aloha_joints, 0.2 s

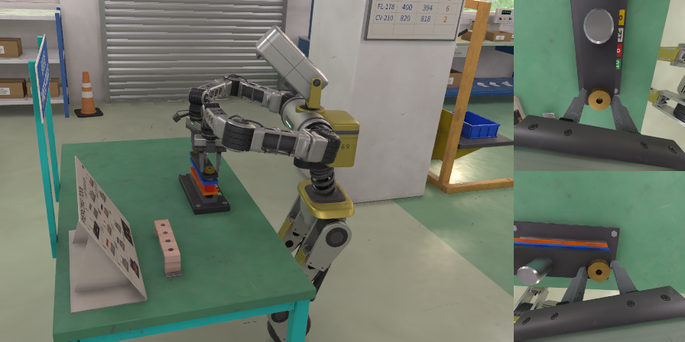R joints 97 48 -90 109 -84 93 35, 419 -192 154, -1 0 -100, 44 -90 0, 45. L joints 102 16 -96 101 -79 85 -11, 388 2 154, 0 -1 -100, -100 7 0, 45. Torso joints 416. Base. Camera 535 1621 861, -18 -90 -40, -98 17 6
[1.788, 0.284, -1.672, 1.758, -1.374, 1.489, -0.188, 0.41, 1.692, 0.843, -1.579, 1.896, -1.465, 1.629, 0.604, 0.41, 0.416, 0.000, 0.000, 0.000]

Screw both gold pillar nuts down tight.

[1.827, 0.279, -1.713, 1.757, -1.344, 1.455, 0.293, 0.41, 1.693, 0.842, -1.577, 1.897, -1.466, 1.632, 0.118, 0.41, 0.415, 0.000, 0.000, 0.000]
